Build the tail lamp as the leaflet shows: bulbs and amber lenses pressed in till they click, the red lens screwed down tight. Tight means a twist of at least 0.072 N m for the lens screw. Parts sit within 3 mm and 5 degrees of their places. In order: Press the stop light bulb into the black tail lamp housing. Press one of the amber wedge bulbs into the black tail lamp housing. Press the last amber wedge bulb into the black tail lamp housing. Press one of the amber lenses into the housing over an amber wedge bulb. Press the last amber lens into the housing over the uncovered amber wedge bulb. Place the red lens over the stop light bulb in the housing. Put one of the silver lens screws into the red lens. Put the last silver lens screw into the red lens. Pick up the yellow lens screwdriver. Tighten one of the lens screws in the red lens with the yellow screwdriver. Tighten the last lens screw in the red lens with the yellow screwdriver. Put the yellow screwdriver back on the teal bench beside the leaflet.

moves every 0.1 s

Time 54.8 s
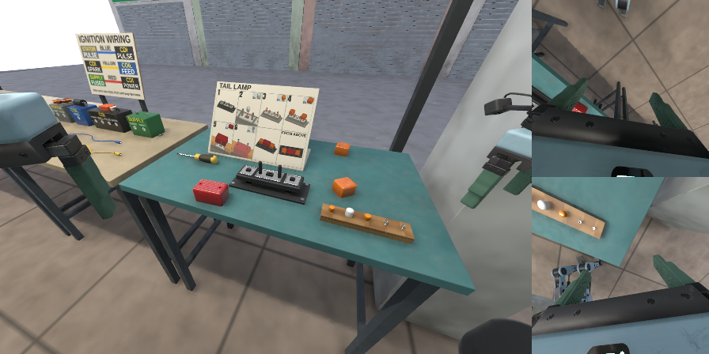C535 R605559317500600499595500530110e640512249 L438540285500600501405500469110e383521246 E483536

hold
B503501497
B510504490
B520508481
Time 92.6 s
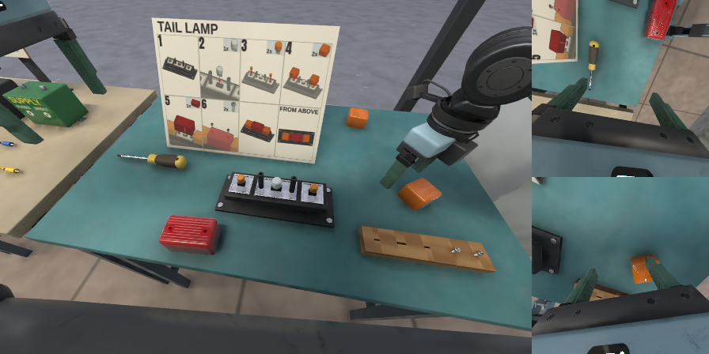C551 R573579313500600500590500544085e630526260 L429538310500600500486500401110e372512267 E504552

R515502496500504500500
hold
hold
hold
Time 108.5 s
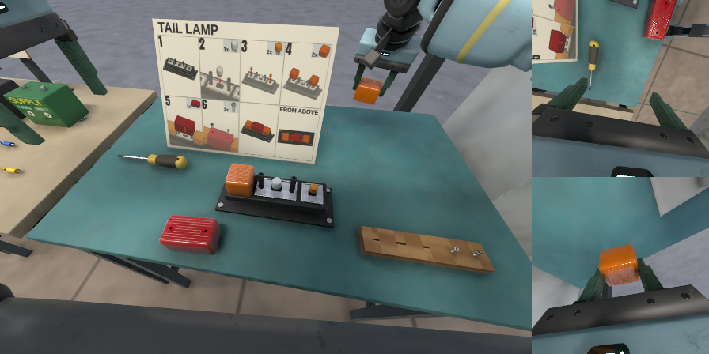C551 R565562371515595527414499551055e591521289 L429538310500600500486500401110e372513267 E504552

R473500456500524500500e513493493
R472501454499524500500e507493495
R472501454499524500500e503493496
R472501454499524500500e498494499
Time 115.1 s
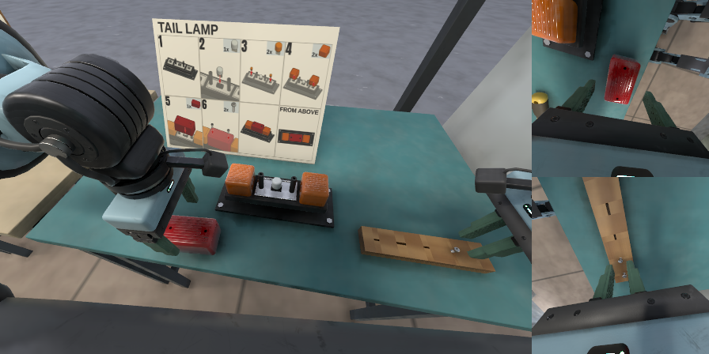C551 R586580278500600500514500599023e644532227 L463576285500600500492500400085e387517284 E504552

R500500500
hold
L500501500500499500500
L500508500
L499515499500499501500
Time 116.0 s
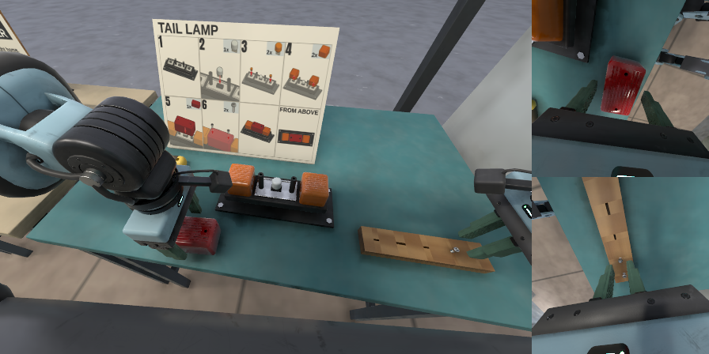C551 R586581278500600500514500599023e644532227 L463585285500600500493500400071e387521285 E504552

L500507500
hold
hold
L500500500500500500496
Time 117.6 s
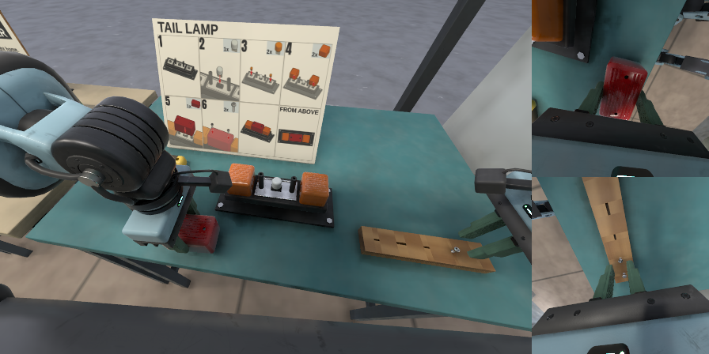C551 R586580278500600500514500599023e644532227 L463583285500600500493500400056e387521285 E504552

L500471500
L500460501
L503452502e503473492
L515457508
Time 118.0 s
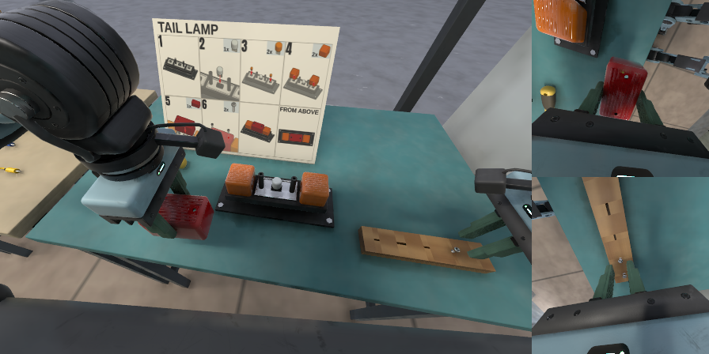C551 R586580278500600500514500599023e644532227 L464565286500600500493500400056e387512282 E504552

R500500500 L528469516500501500500
L539485522500502500500
L545496526500503500500
L547500527500503500500e547496520
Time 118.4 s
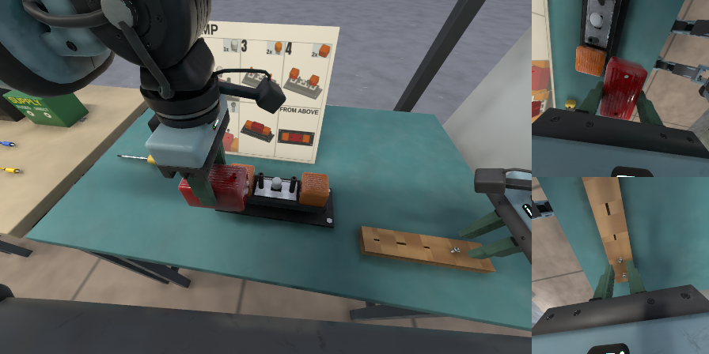C551 R586580278500600500514500599023e644532227 L481559296499600499490499401056e403507290 E504552

L546501527501502500500e546497516
L546502527501502499500e546499513
L545503526501503499500e545503511
L533508520
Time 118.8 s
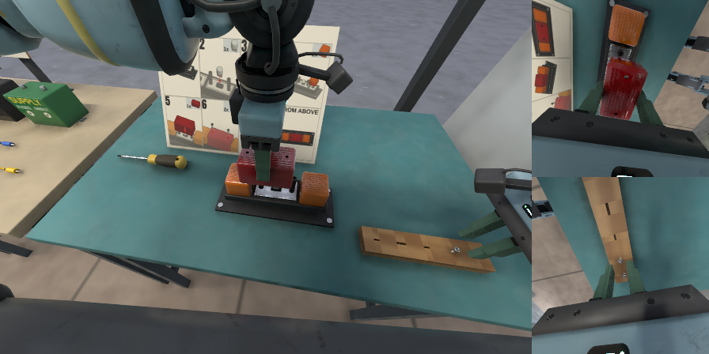C551 R586580278500600500514500599023e644532227 L501560307500600499486499401056e423506296 E504552

L520512512
L508509506
hold
L500500500500501500500
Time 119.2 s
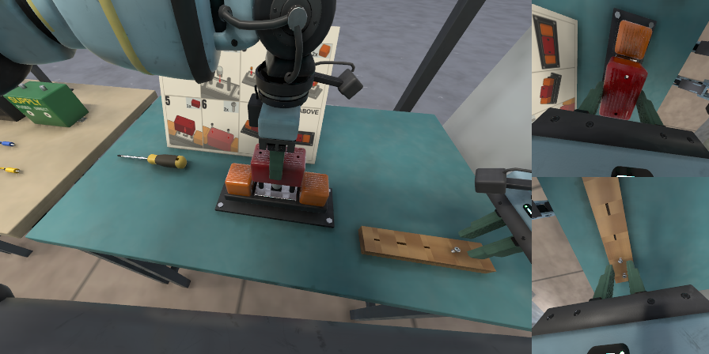C551 R586580278500600500514500599023e644532227 L504563310500600500486500401056e429509298 E504552

hold
L500500500500500500500
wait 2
L500501498
L499502497
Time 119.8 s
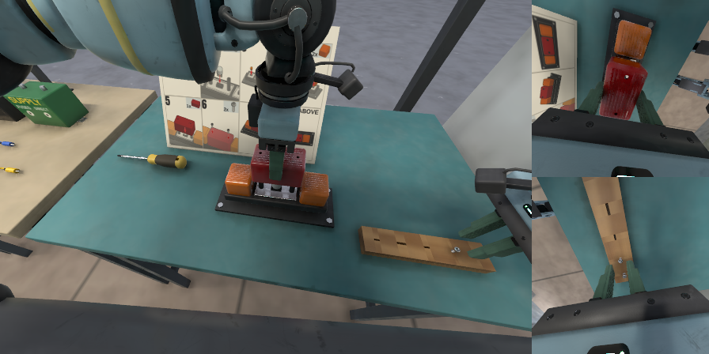C551 R586580278500600500514500599023e644532227 L504563309500600500486500401056e429509298 E504552

L499506498
L499511499501500500500
L499516499501500499500
L499518499501500498500
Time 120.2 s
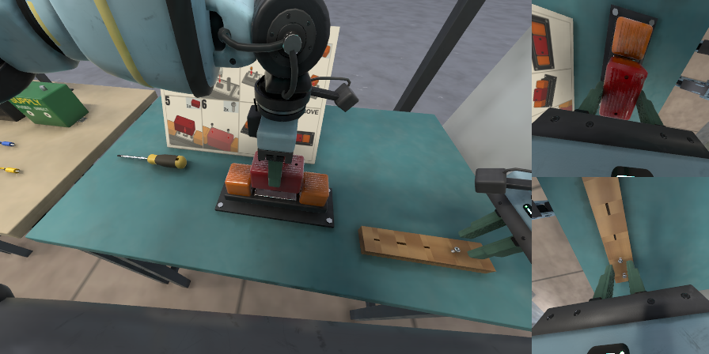C551 R586580278500600500514500599023e644532227 L504567308501600501486501401056e428511298 E504552

L499517499502500499500
L499515499
L500511499
L500506500500500499500
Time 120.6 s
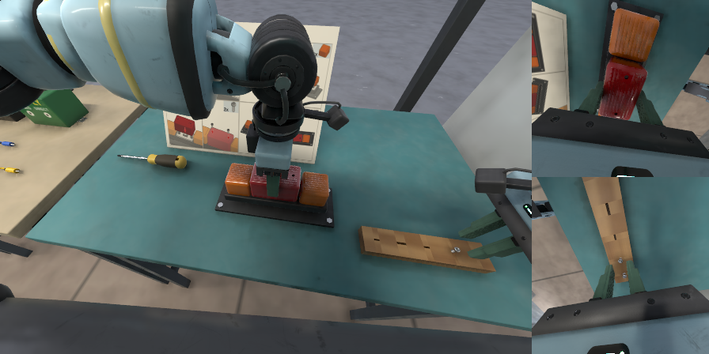C551 R586580278500600500514500599023e644532227 L503574308501600503486503401056e427514299 E504552

L501502501
L502501502
L503501502
L503501502
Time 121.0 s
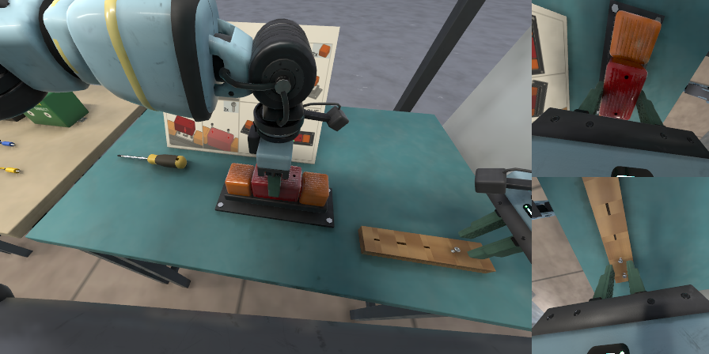C551 R586580278500600500514500599023e644532227 L504575309502600503486503401056e427515300 E504552

L503500502500500501500
L502501502499500501500
L501502501499500500500
L499503500499500500500
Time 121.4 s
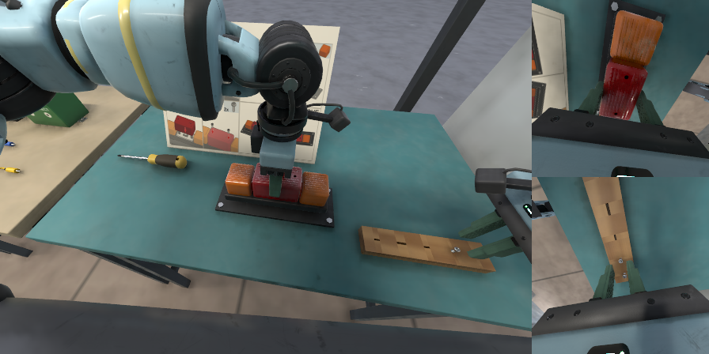C551 R586580278500600500514500599023e644532227 L504575309500600501486501401056e429515300 E504552

hold
hold
hold
R500506500499500501500
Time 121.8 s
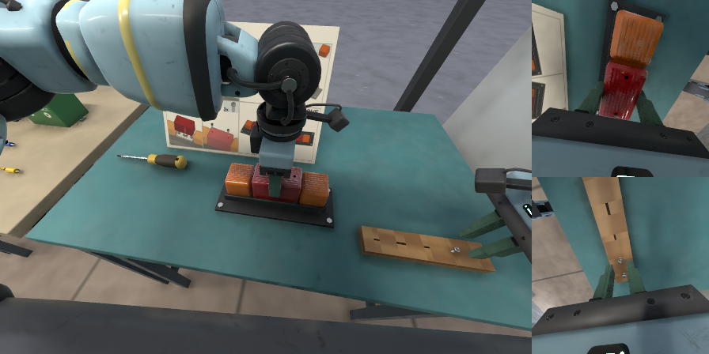C551 R586581278500600500514500599023e644532227 L504575309500600500486500401056e429515300 E504552

R500512501499500501497
R500516501500500500507
R500516500500500500500
R500510500
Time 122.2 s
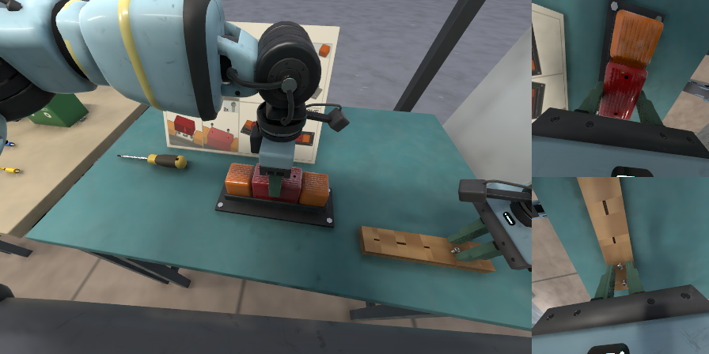C551 R586587278500600499514501599020e644534227 L504575309500600500486500401056e428515300 E504552

hold
hold
R500500500500500500496
hold
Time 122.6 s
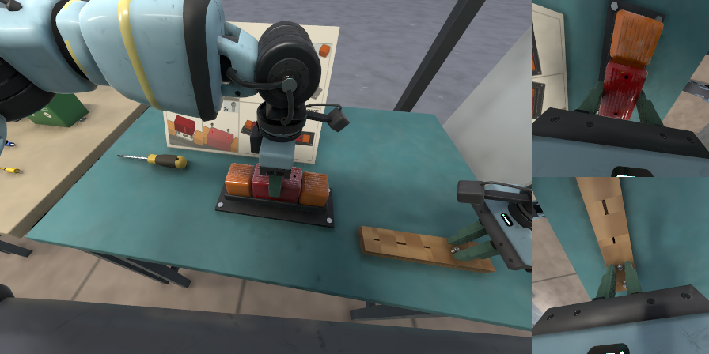C551 R586587278499600499514501599016e644534227 L504575309500600500486500401056e428515300 E504552

hold
hold
R500500500500500500491
hold
hold
hold
R500500500500500500497
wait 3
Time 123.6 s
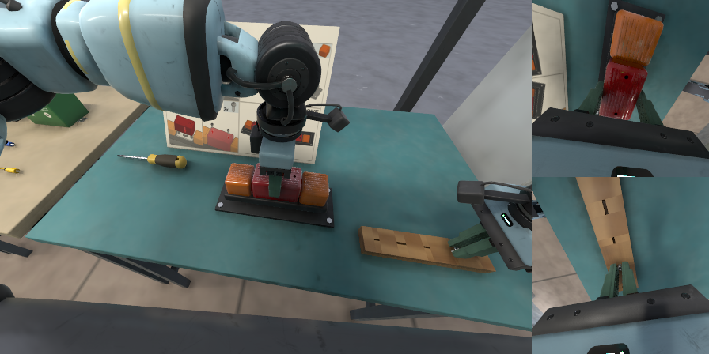C551 R586587278499600499514501599008e644534227 L504575309500600500486500401056e428515300 E504552

R500495500 L499501499500500500514
R500488500 L499498499500500500513
R498480501 L499486501
R493475503e497487509 L494475503500500500496
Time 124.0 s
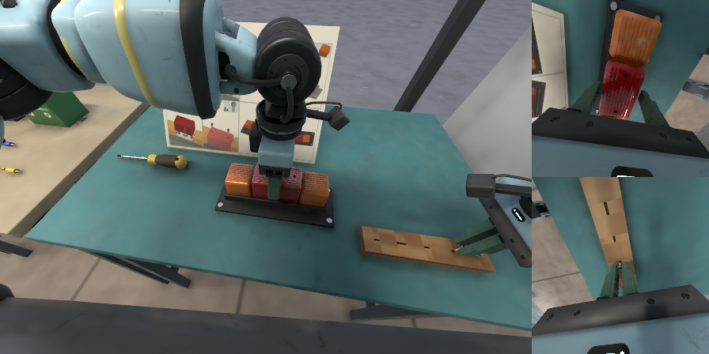C551 R586582278499600500514501599008e644533227 L504573309500600500486500401069e428514300 E504552

R478476508 L478476508
R462479513 L461484515500500500497e465493492
R452485517 L451492519e458498490
R450489518 L448497519500501500497e456504489
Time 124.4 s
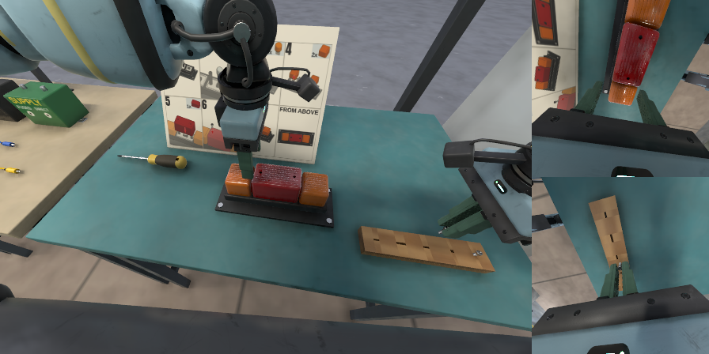C551 R572573283500600500514500599008e638523244 L489565314500600500486500401063e415511296 E504552

R450491518 L449500518e458507488
R451491517 L449501518500501500496e461507486
R451491517 L449501519
R450491518e460481538 L448500519500501501497
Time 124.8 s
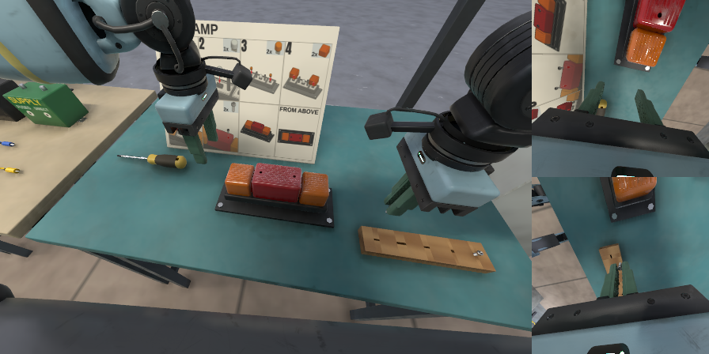C551 R553570290500600499515501599008e622514265 L469566321501600500485500401056e397514290 E504552

R450491518 L449500519
R451491517 L449500519500500500497
R451491517 L449501519500500500500
R451491518e454490524 L449501519500501500497e479506484
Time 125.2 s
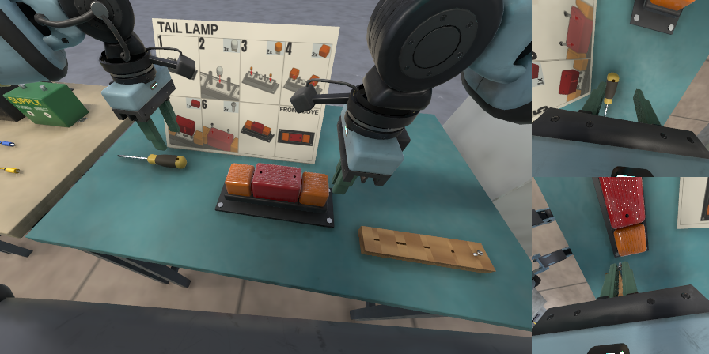C551 R528565299500600500515500599008e602508280 L444566330500600500484500401050e384519282 E504552

R451491517e453490520 L450503518e483506486
R451492517e453493517 L455508517e486507488
R451494518e452498515 L470519511
R454497517e454500512 L485528506
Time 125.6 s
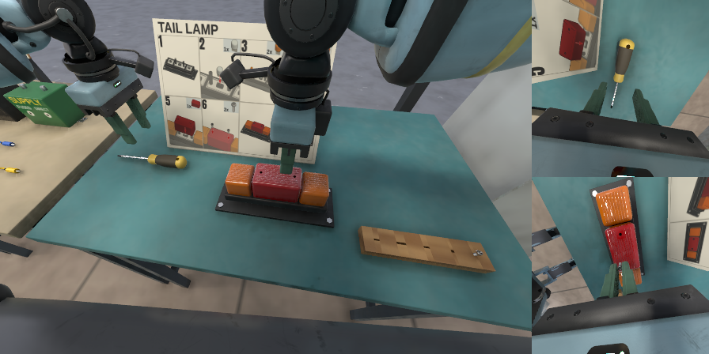C551 R509562306500600500515500599008e581505287 L426569337501600500483500401047e377522277 E504552

R469505511 L495528502
R486511505 L499522500
R497509502 L501512500
R500503501
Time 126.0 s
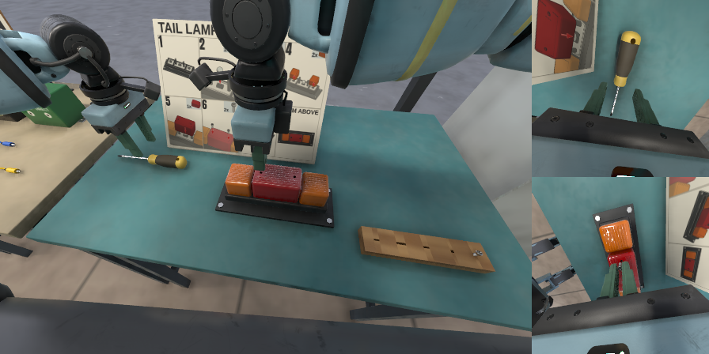C551 R497565310500600500515500599008e572507290 L424580337500600500483500401047e376526277 E504552

hold
hold
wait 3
R501503501
R501505502
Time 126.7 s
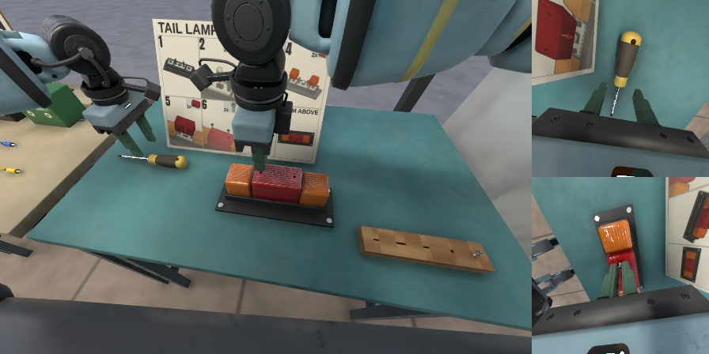C551 R497566310500600500515500599008e572507290 L424580338500600500483500401047e376526277 E504552

R500505501
R500504501
R500504500
R500505500
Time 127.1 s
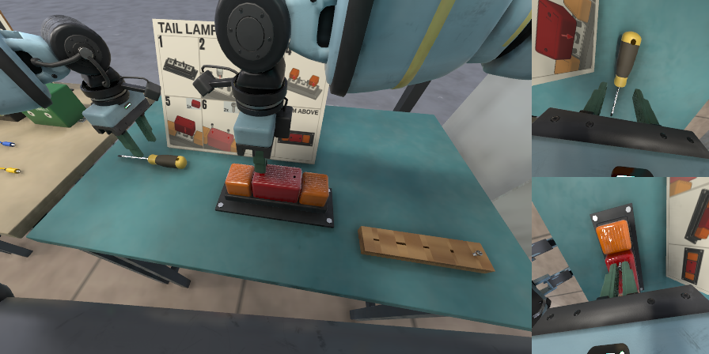C551 R497568310500600500515500599008e572509290 L424580338500600500483500401047e376526277 E504552

R500504500
hold
hold
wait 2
R500502500
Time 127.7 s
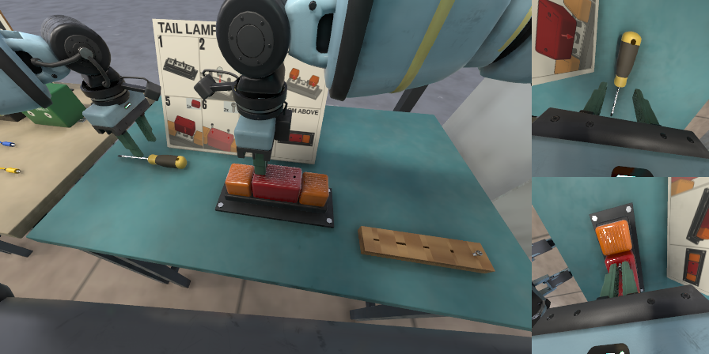C551 R497569310500600500515500599008e572509291 L424580338500600500483500401047e376526277 E504552

R500504500
R500505500
R500505500
hold
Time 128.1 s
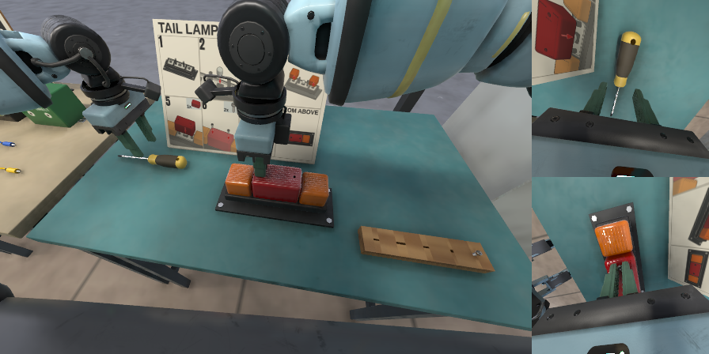C551 R497570310500600500515500599008e572510291 L424580337500600500483500401047e376526277 E504552

L500500500
hold
hold
R500502501500500500513
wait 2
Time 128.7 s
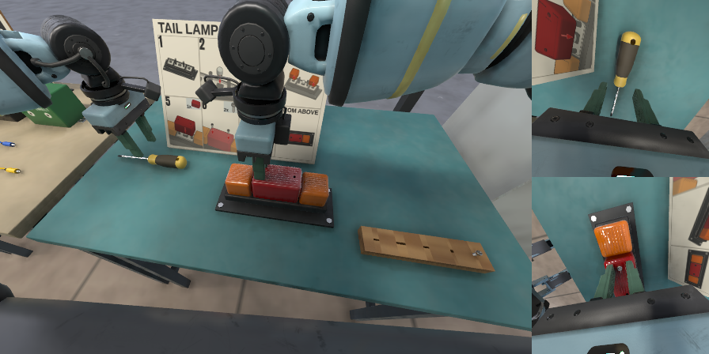C551 R497571310500600500515500599021e572510291 L424580337500600500483500401047e376526277 E504552

R500501500
R502494499
R506484497e504489495
R517482494
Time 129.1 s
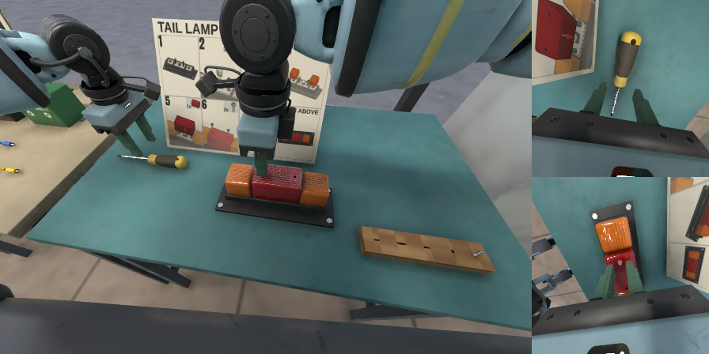C551 R498567310500600500515500599021e573508290 L424580337500600500483500401047e376526277 E504552

R533489489
R545498485
R549504483e547500484
R549506483e546501481
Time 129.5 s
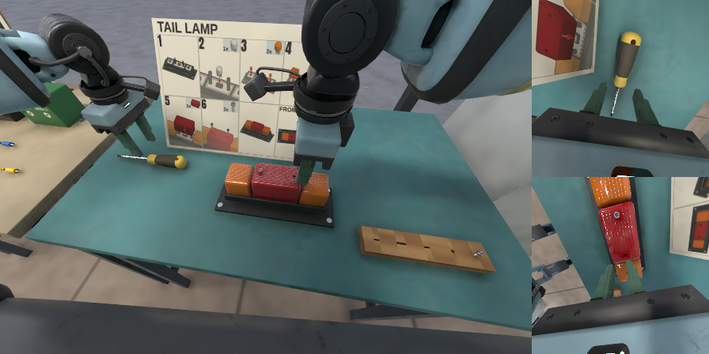C551 R516565304500600500515500599021e591507285 L424579337500600500483500401047e376526277 E504552

R548506483e545505479
R548506484e545508476
R549506484500500499500e543509473
R549506484e542511470
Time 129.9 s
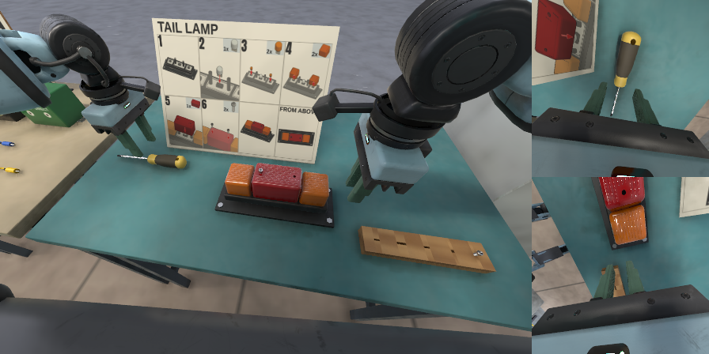C551 R540568296500600501515499599021e611510274 L424579337500600500483500401047e376526277 E504552

R548506483e541512466
R548507483500500500504
R548506484
R548506483499500499497
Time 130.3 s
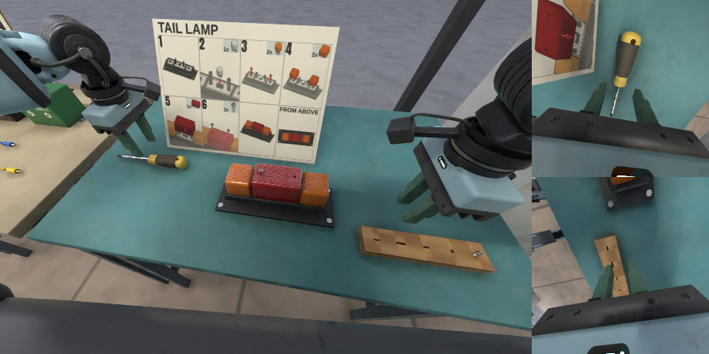C551 R561571288499600501514499599025e630517257 L424580337500600500483500401047e376526277 E504552

R548506483
R548506484
R549506484
R548508484
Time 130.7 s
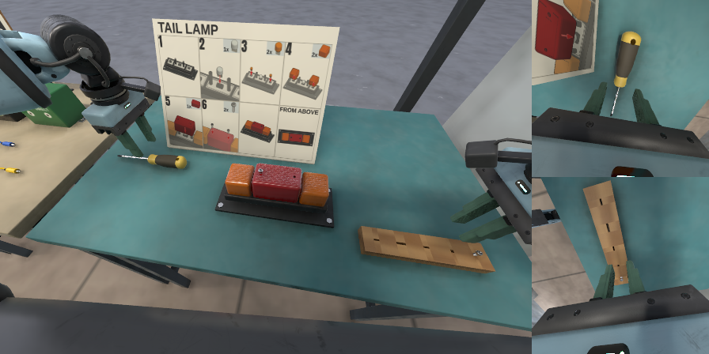C551 R583574281499600500514500599022e642527236 L424580337500600500483500401047e376526277 E504552

R547510484
R537512487
R520515493
R507513498
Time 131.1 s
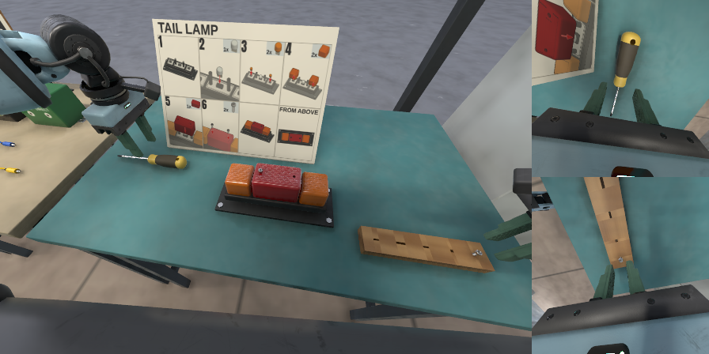C551 R595579277499600500514500599022e645536219 L424580337500600500483500401047e376526277 E504552

hold
R500501500
hold
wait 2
R500506500
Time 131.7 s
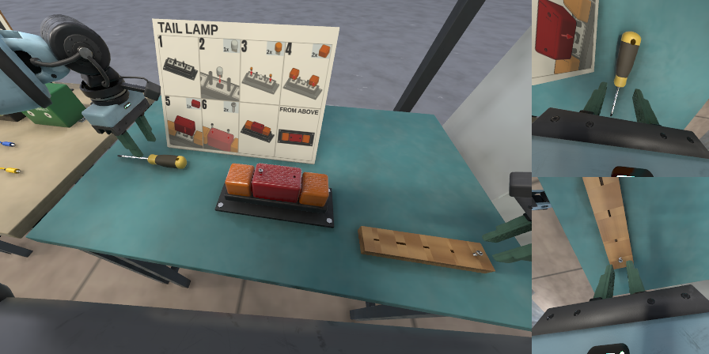C551 R596581277500600500514500599022e645536218 L424580337500600500483500401047e376526277 E504552

R500512500500500500503
R500515500
R500515501501500501495
R500510500
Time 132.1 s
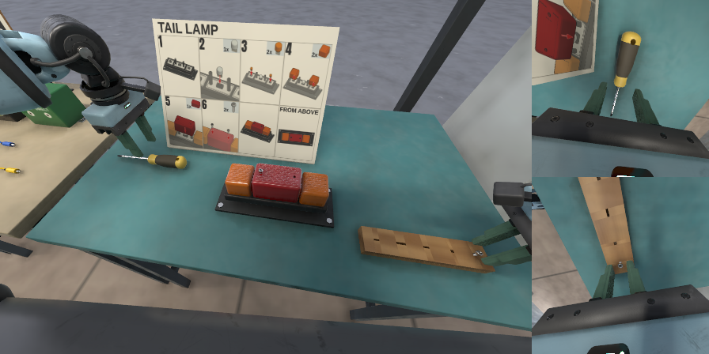C551 R596587277499600500514500599020e645537217 L424580337500600500483500401047e376526277 E504552

R500503500500501500500
hold
R500500500500500500496
hold
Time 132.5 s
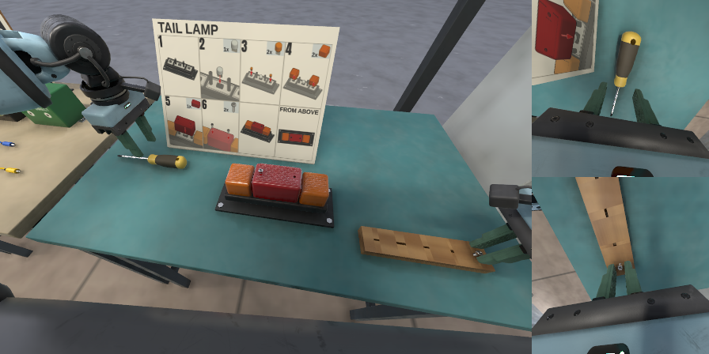C551 R596587277499600500515500599016e645537217 L424580337500600500483500401047e376526277 E504552

hold
R500500500500500500491
hold
hold
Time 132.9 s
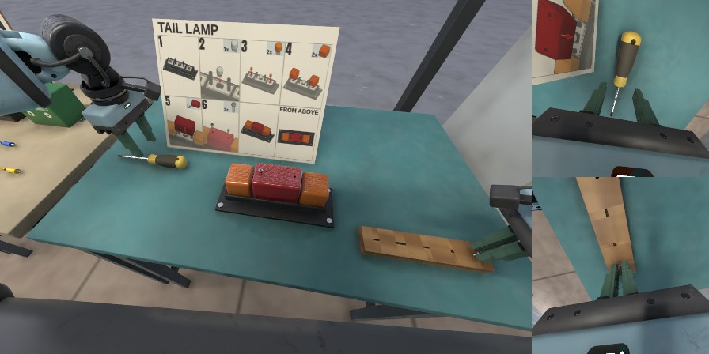C551 R596587277499600500515500599008e645537217 L424580337500600500483500401047e376526277 E504552

hold
R500501500500500500497
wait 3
R500495500
R499489500
R493483503
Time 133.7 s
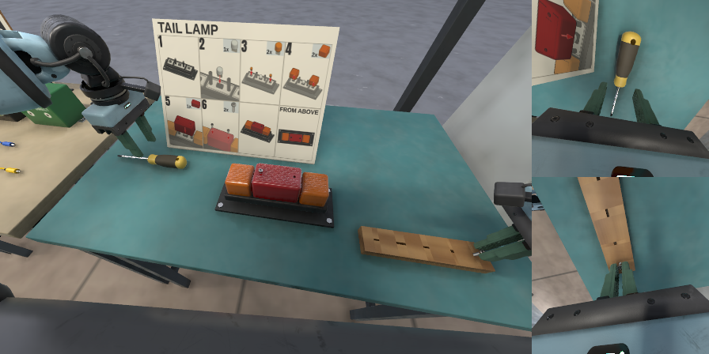C551 R596585277499600500515500599008e645537217 L424580337500600500483500401047e376526277 E504552

R485479506
R471480511e494481534
R457484516e489473549
R451487519e482470556
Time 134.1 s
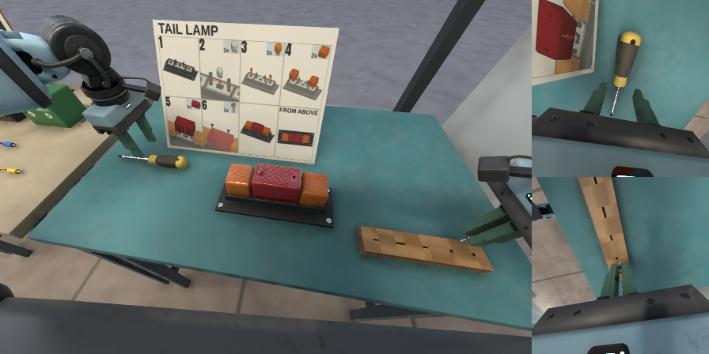C551 R583577281500600500515500599008e643529232 L424580337500600500483500401047e376526277 E504552

R450488519
R450488519
R450489519
R450488519e465478546
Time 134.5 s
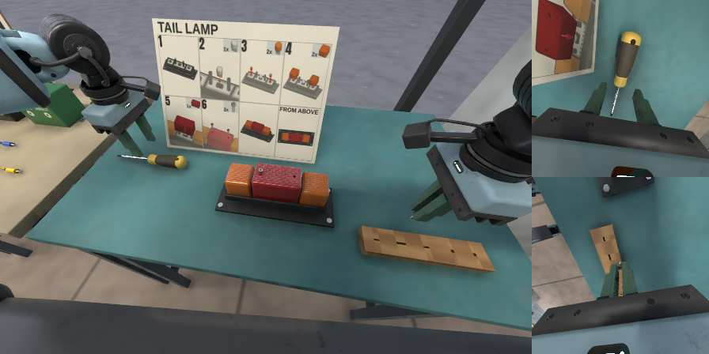C551 R561572290500600500515500599008e631518256 L424579337500600500483500401047e376526277 E504552

R450488519e462479542
R450488518e460482538
R451489518e458485534
R451488518e455487531
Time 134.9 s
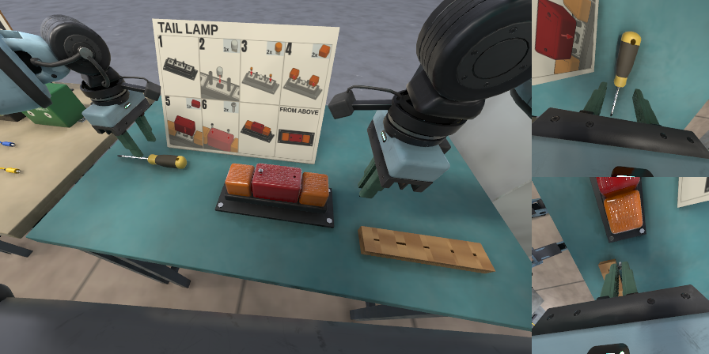C551 R542567297500600500515500599008e613510273 L424580337500600500483500401047e376526277 E504552

R450488519e454487527
R450490519e453490524
R454493517e454495521
R468503512e469500514
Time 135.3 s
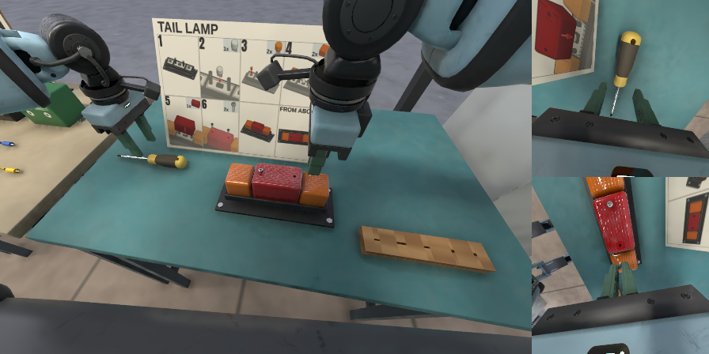C551 R520562305500600500515500599008e592505284 L424579337500600500483500401047e376526277 E504552

R484511507500499501500
R495509503
R500503501500500500500
hold
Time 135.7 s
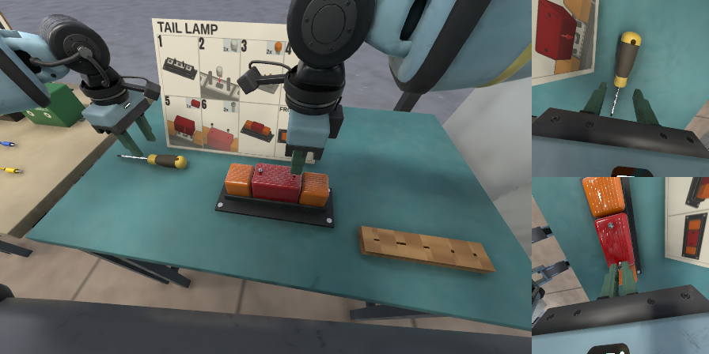C551 R513565307500600500514500599008e588507286 L424580337500600500483500401047e376526277 E504552

hold
hold
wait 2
R500501499
R501503500
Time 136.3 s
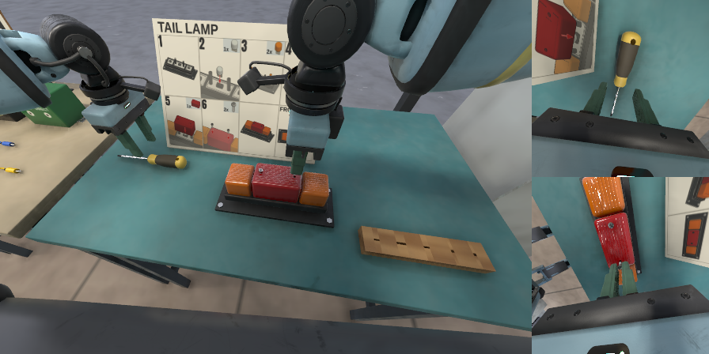C551 R514565307500600500514500599008e588507286 L424580337500600500483500401047e376526277 E504552

R501503500500501499500
R500503500
R500504500500500500500
R500506500
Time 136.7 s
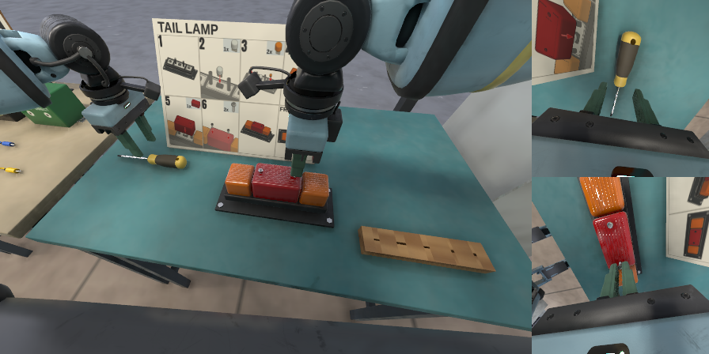C551 R514566307501600500515500599008e588507286 L424580337500600500483500401047e376526277 E504552

R500504500
hold
hold
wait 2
R500502500
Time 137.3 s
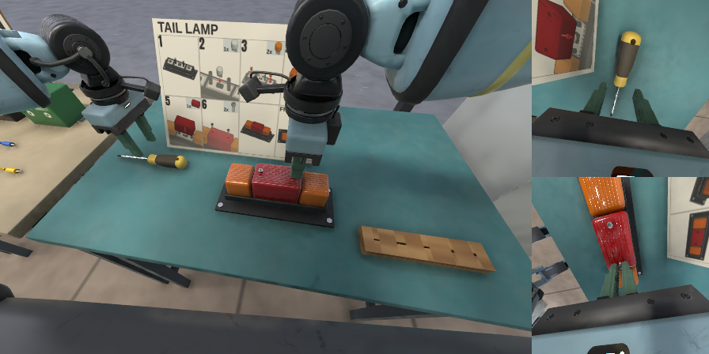C551 R514568307501600500515500599008e588508286 L424580337500600500483500401047e376526277 E504552

R500505500
R500506500
R500505500
hold
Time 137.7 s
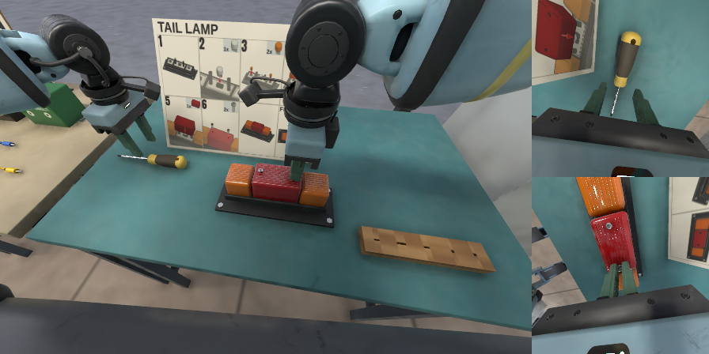C551 R514570307501600500515500599008e588509287 L424580337500600500483500401047e376526277 E504552

hold
hold
L500510500
L500520500500501501500
